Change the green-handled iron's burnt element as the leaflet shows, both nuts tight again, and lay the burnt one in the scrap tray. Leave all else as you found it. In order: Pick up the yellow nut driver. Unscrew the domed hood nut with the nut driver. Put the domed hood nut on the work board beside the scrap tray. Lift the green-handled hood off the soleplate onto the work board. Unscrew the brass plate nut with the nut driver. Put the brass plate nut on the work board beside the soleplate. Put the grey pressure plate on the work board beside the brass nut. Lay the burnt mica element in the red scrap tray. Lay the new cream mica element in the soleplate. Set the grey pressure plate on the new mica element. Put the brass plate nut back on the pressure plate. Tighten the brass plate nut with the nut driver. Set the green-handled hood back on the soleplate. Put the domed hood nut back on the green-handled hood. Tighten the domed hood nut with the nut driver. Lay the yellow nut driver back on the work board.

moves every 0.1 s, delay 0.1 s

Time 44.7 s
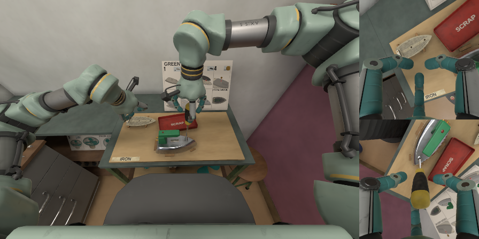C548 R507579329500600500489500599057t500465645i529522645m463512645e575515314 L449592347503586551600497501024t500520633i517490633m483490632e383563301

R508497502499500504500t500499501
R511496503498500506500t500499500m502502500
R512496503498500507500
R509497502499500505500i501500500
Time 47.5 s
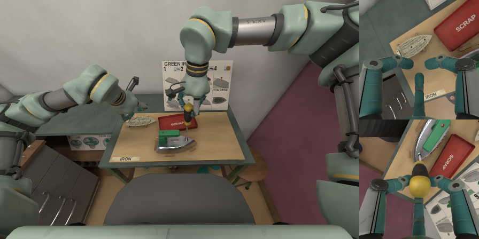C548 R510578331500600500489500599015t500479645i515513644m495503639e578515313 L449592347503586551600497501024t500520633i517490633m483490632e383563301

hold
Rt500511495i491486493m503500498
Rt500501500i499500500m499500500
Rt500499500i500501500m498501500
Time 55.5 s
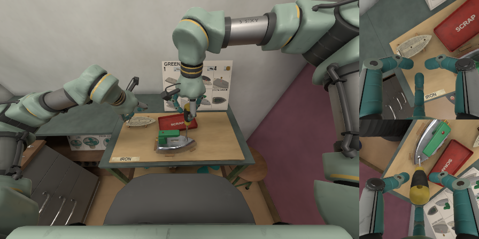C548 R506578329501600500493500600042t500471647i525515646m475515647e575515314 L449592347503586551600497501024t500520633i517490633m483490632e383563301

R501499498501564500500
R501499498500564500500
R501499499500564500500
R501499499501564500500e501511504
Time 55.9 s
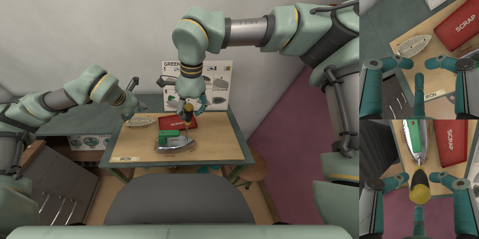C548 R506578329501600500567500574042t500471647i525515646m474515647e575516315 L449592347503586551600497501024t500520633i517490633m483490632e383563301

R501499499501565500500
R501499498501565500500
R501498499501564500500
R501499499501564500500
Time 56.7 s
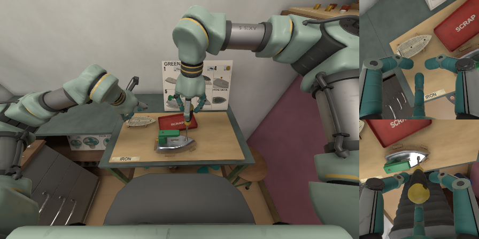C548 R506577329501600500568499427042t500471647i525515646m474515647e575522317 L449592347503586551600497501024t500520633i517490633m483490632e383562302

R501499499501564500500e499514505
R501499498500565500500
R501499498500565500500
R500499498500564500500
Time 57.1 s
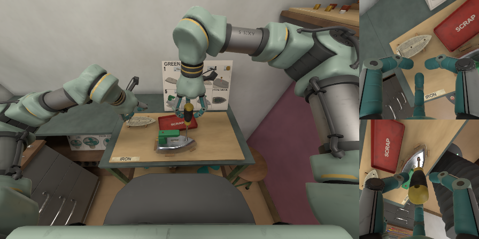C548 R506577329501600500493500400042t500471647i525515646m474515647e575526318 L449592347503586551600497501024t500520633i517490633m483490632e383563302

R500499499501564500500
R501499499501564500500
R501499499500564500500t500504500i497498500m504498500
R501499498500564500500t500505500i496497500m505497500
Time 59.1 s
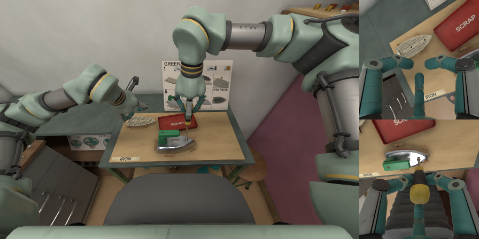C548 R506578329500600500588500452025t500480646i518511646m483510646e575521317 L449592347503586551600497501024t500520633i517490633m483490632e383562301

R501498499499435500500
R501498499500435500500
R501498499500435500500
R501498498500435500500i476483484m525487484
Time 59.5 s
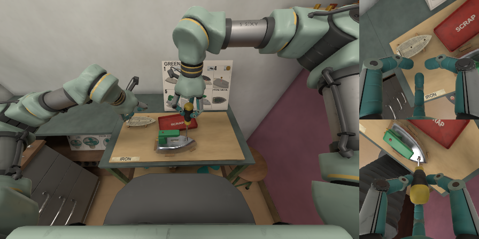C548 R506577329500600500595500532025t500480646i518511646m483509646e575518315 L449592347503586551600497501024t500520633i517490633m483490632e383562301

R501499498500436500500
R501499498500436500500
R502498499500435500500t500515493i481487489m519490489
R502498499499435499500t500505498i493495497m507496497
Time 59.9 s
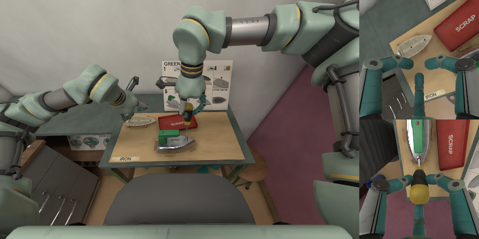C548 R506577329500600500541500591025t500480646i519511646m483510646e575515314 L449592347503586551600497501024t500520633i517490633m483490632e383562302

R501499499499439499500t500499500i501500500m499500500
R501499499500458500500t500498500i502501500m498501500
Rt500497500i502501500m498502500
R501499499500495500500t500497500i503502500m497502500
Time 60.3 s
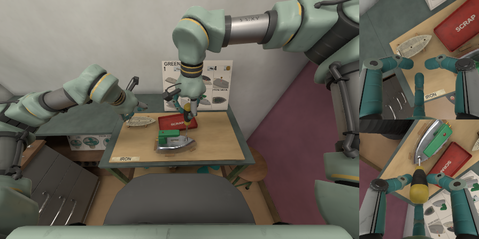C548 R506577329500600500475500597030t500477646i521512646m481511646e574514314 L449592347503586551600497501024t500520633i517490633m483490632e383562302

Rt500494500i505503500m495503500
Ri504502500m495503500
hold
R501498498500512500500
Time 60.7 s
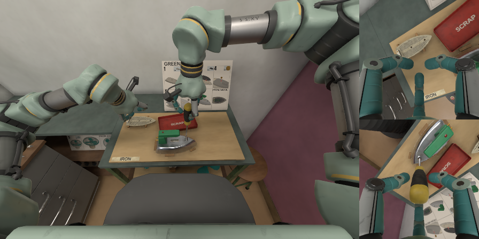C548 R506578329501600500474500596041t500471646i525515646m476514646e574513314 L449592347503586551600497501024t500520633i517490633m483490632e383562302

R501498498501534500500e501506503
R501498499501553500500
R501499499501563500500
R501499499500565500500
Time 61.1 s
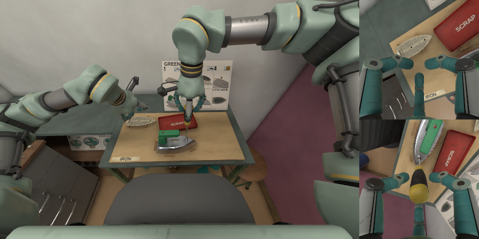C548 R506577329501600500519500598042t500471646i525515646m475514646e575515314 L449592347503586551600497501024t500520633i517490633m483490632e383563302

R501499499500565500500
R501499499501565500500
R501499498501565500500
R501499498501565500500
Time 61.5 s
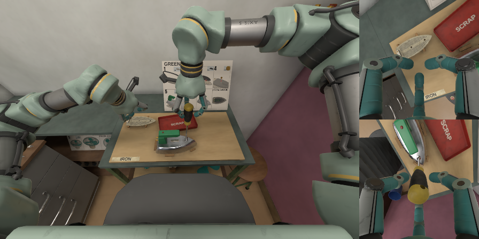C548 R506577329501600500585499552042t500471646i525515646m475514646e575517315 L449592347503586551600497501024t500520633i517490633m483490632e383563301

R501499499501565500500
R501499499501565500500
R501499498501565500500e500512505
R501499498501565500500
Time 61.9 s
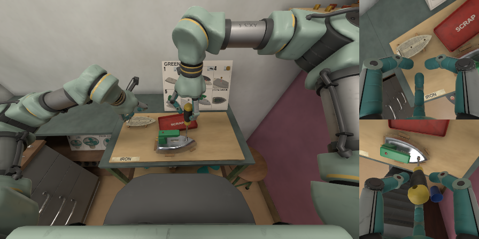C548 R506577329501600500596499472042t500471646i525515646m475514646e575519316 L449592347503586551600497501024t500520633i517490633m483490632e383563301

R501499498500564500500
R501499499500564500500
R501499499501565500500
R501499499501565500500
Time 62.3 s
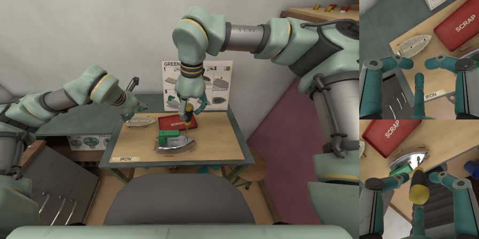C548 R506578329501600500545499411042t500471646i525515646m475514646e575523317 L449593347503586551600497501024t500520633i517490633m483490632e383563301

R501499499501565500500
R501499498500565500500
R501499498500565500500
R501499499501565500500e497516505
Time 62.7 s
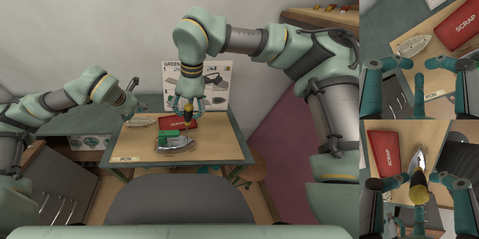C548 R506578329501600500464500407042t500471646i525515646m475514646e575527319 L449593347503586551600497501024t500520633i517490633m483490632e383563301

R500498499501565500500
R500499499500565500500t500508500i494496500m507496500
R501499498500564500500t500503499i496498499m504498499
Rt500513495i483490492m517490492
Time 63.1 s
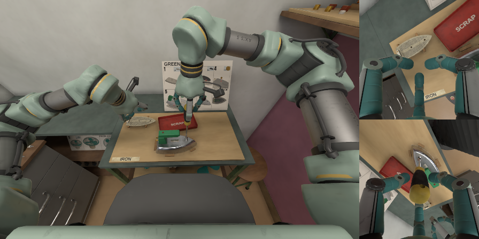C548 R506578329501600500407500464036t500475646i523513646m477513646e574532320 L449592347503586551600497501024t500520633i517490633m483490632e383563301

R501499498500496500500t500504500i497498500m504498500
R501499499500457500500t500499501i501500501m500500501
R501498499500439500500t500511496i485492493m515492493
R501499499500435500500t500523487i470483480m530483479
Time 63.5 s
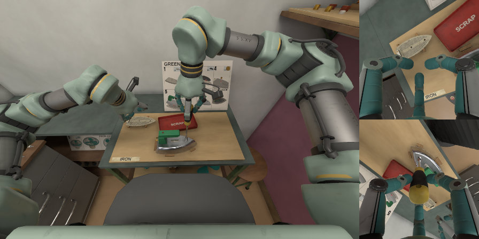C548 R506577329501600500410501456030t500477646i520512646m480511646e574533320 L449592347503586551600497501024t500520633i517490633m483490632e383563301

R501499499500435501500t500529482i465480472m536480471
R501498499500435501500m535481472
R501498499499436500500t500527484i466481473e501491497
R501498498500436500500
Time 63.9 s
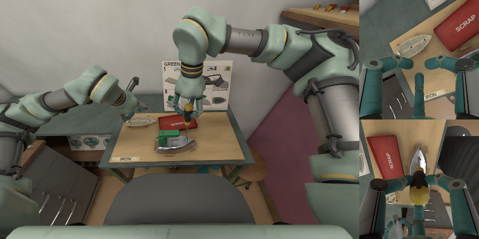C548 R506578329500600500472500404025t500480644i518511644m482510645e575527319 L449593347503586551600497501024t500520633i517490633m483490632e383563301

R501498498500435500500
R501498499500435500500
R501498499500435500500
R501499499500435500500
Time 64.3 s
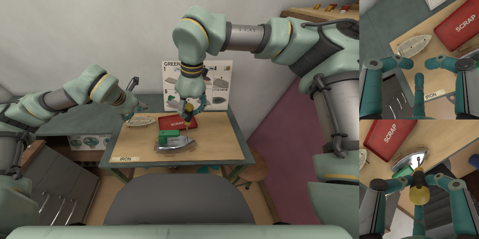C548 R506577329501600500552500414025t500480644i518511644m482510645e575523317 L449592347503586551600497501024t500520633i517490633m483490632e383563301

R501499498500435500500
R501499498499435500500
R501498499499435500500
R501498499499435500500
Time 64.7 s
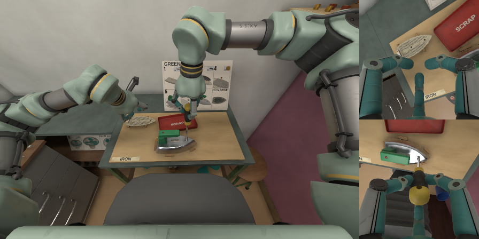C548 R506578329501600500598499481025t500480644i518511644m482510645e575520316 L449592347503586551600497501024t500520633i517490633m483490632e383563301

R501498499500435500500
R501499498500435500500
R501499498500435500500
R501499498499435500500
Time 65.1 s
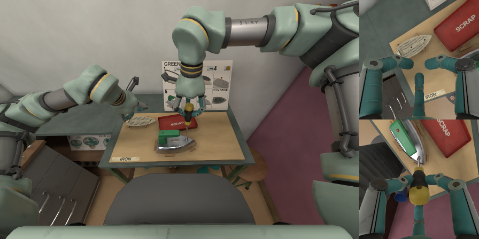C548 R506577329501600500580499560025t500480644i518511644m482510645e575516315 L449592347503586551600497501024t500520633i517490633m483490632e383563301

R502498499499435500500
R501498499499436500500t500514494i481489490m520490489
R501499499500436500500t500501500i499500500m501500500
R501499499500448500500t500499500i501501500m499501500
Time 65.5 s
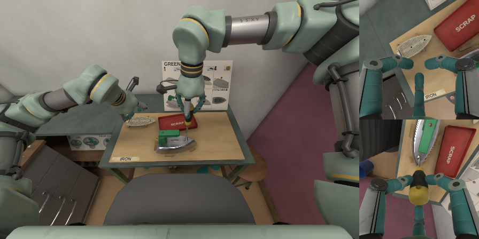C548 R506577329501600500511500599026t500479645i518511645m482510645e575514314 L449592347503586551600497501024t500520633i517490633m483490632e383563301

R501499499500469500500t500498500i502501500m498501500
Rt500497500i502501500
R501499499m499501500
hold
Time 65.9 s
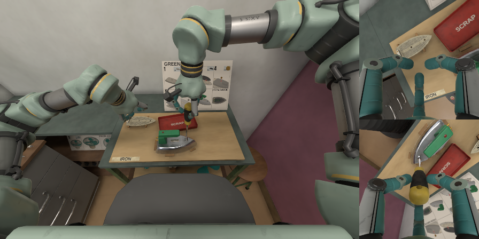C548 R506577329501600500473500596032t500476645i521513645m479511645e574513314 L449592347503586551600497501024t500520633i517490633m483490632e383563302

Ri502501500m498502500
R501499498500509500500t500498501i503501501m497502501
R501498498500530500500t500497501i503501501m497502501e500507503
R501498499500550500500t500496501i503501501
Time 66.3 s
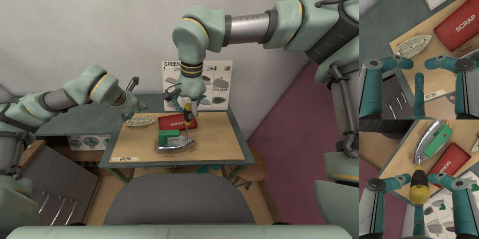C548 R506577329501600500480500598036t500474645i523514646m477513646e574513313 L449592347503586551600497501024t500520633i517490633m483490632e383563301

R501499499501561500500
R501499499501564500500m499501500
R501499498501565500500m499501500
R501499499500565500500
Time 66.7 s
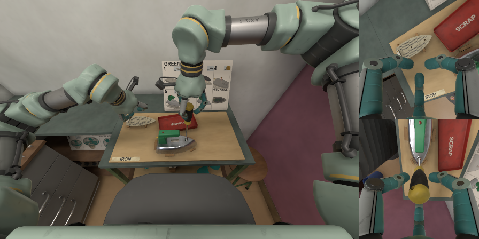C548 R506577329501600500553500585041t500471646i525514646m475514646e575515314 L449592347503586551600497501024t500520633i517490633m483490632e383562301

R501499499500565500500
R501499499501565500500
R501499498501565500500
R501499498501565500500
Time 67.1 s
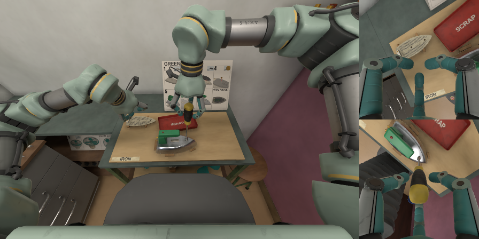C548 R506577329501600500598499517042t500471646i525514646m475515647e575517315 L449592347503586551600497501024t500520633i517490633m483490632e383562301

R501499498500565500500
R501498499501565500500e500512505
R501499499501565500500
R501499499501565500500
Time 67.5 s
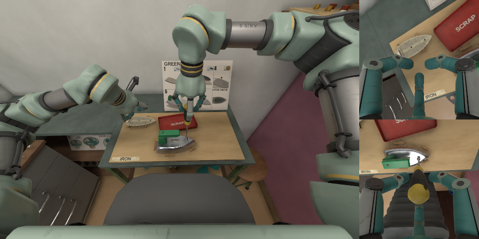C548 R506577329501600500579499439042t500471646i525514646m475515647e575520316 L449592347503586551600497501024t500520633i517490633m483490632e383563302

R501499499500565500500
R501499499500564500500
R501499498500564500500
R501499498501565500500
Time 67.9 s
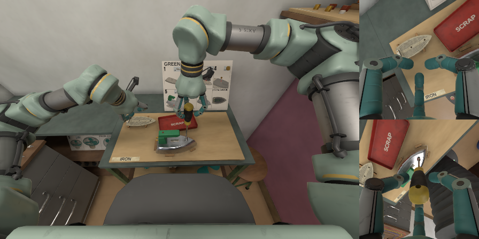C548 R506577329501600500509500400042t500471646i525514646m475515647e575524318 L449592347503586551600497501024t500520633i517490633m483490632e383563301

R501499498501565500500
R500499499500565500500
R501499499500565500500
R501499499500565500500t500506500i496498500m504497500e497516505
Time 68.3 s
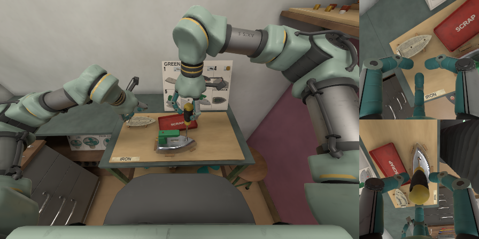C548 R506577329500600500432500426042t500471646i525514646m475515647e575528319 L449592347503586551600497501024t500520633i517490633m483490632e383563301

R501499498501565500500t500509500
R501499498500547500500t500504500m504497500
R501499499500505500500t500504500i496498500m504498500
R501499499500464500500i496498500m504498500
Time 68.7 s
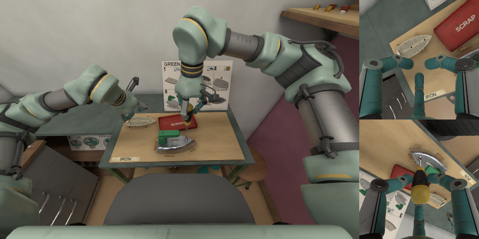C548 R506577329500600500401500487032t500477646i521512646m479512647e574533321 L449593347503586551600497501024t500520633i517490633m483490632e383563301

R501499499500442500500i496498500m504498500
R501499498500436500500t500509496i489493494m512493494
R501499498500435500500t500520490i476485485m526486484
R501499499500435500500t500525485i470481478m531483477
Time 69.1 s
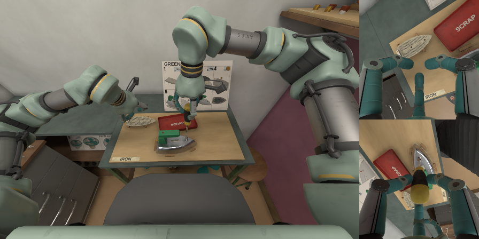C548 R506578329501600500432501426027t500479646i519512646m481510646e575529320 L449593347503586551600497501024t500520633i517490633m483490632e383563301

R501498499500435500500t500523487i472482480m529484480
R501498499499435500500e500492497
R501498498499435500500t500524487i471481479m529484480
R501498499500435500500t500524486i470481478m530483479
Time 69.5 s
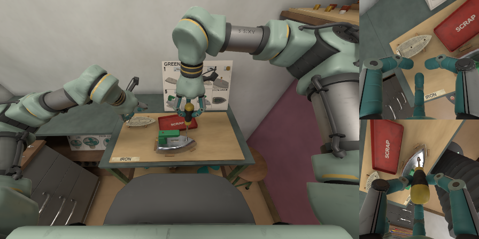C548 R506577329501600500509500400025t500480645i518511646m482510645e575525318 L449592347503586551600497501024t500520633i517490633m483490632e383563301

R501498499500435501500
R501498499500435501500
R501498498499435500500
R501498498500435500500
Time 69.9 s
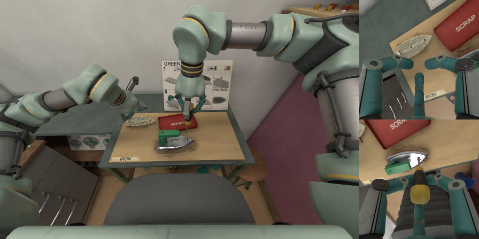C548 R506577329500600500580500440024t500481645i518512646m482510645e575521317 L449592347503586551600497501024t500520633i517490633m483490632e383562301

R501498498500435500500t500524486i470479477m531483478
R501498499500436500500
R501498499499436500500
R501498499499435500500
